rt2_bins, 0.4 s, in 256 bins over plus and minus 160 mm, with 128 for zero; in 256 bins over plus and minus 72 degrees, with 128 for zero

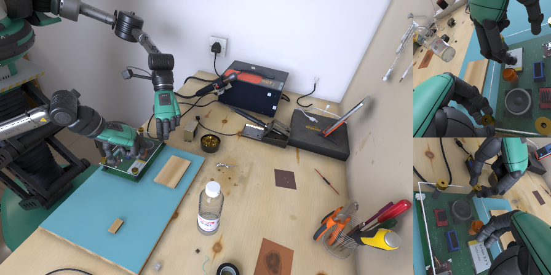R 548 -29 61, 1 -1 -100, 63 78 0, 50, tips 15 14 125, 24 79 125, 7 79 126, -10 40 66, -21 39 59. L 587 104 63, 0 0 -100, -61 79 0, 8, tips 16 -34 124, 24 -59 126, 6 -55 125, -9 -40 59, -21 -40 53. Base. Camera 926 -399 558, -27 72 -64, 91 41 7

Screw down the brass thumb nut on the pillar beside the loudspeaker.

0 128 128 128 128 128 128 124 128 127 127 128 128 128 127 128 128 128 128 128 128 128 128 128 128 128 129 127 58 255 127 128 127 128 128 128 128 128 128 127 128 127 128 127 127 128 128 128
